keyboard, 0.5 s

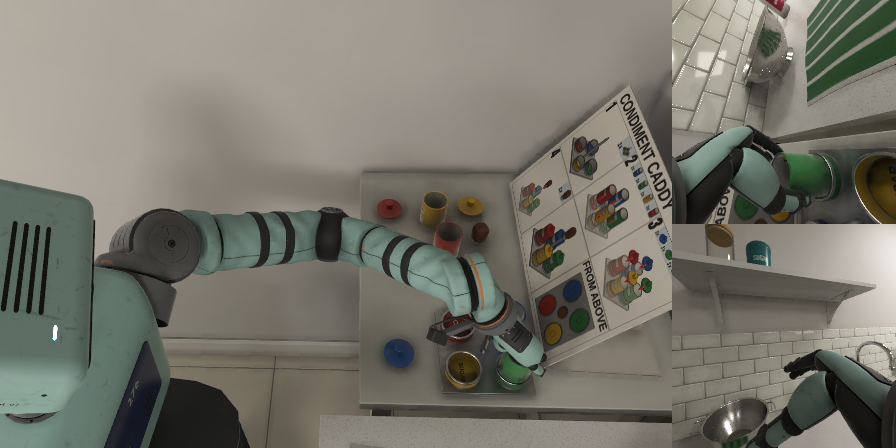R 71 527 -28, 74 51 44, 65 -37 -67, 81, tips 13 -10 103, 18 89 104, 3 89 105. L 270 803 383, 24 93 27, -74 0 67, 28, tips 14 -11 105, 13 -66 105, 5 -38 52. Base. Camera 874, -1 77 63, 100 2 0

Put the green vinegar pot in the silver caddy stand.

L> a1 f13 x15 thumb 0 3 1 index -1 -4 1
